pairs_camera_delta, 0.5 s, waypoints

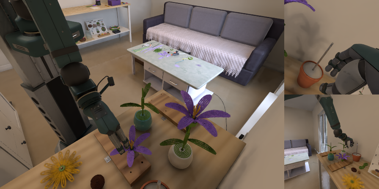R -64 142 426, 30 82 49, 47 32 -82, 26, tips 15 26 124, 24 68 125, 6 68 125. Base. Camera 1443, -1 -75 -66

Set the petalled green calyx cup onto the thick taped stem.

position x=+20 y=+26 z=+116 rotation rx=+8.3 ry=-22.0 rz=+4.7 grip=-1 thumb thumb_x=+0 thumb_y=+0 thumb_z=+0 index index_x=+0 index_y=+0 index_z=+0 middle middle_x=+0 middle_y=+0 middle_z=+0 | base forward=+0 left=+0 turn_left=+0.0
